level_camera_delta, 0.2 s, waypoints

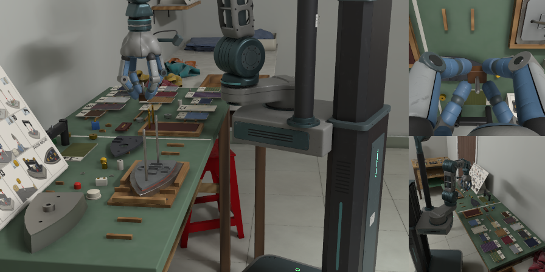R -165 314 1372, 0 100 1, -80 1 -59, 29, tips 0 -23 157, 24 0 157, 0 25 157, -25 0 157. Base. Camera 493, -1 31 95, 100 2 0

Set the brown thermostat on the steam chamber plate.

R511493439499500500485t500511495i484501492m499481491r518501491
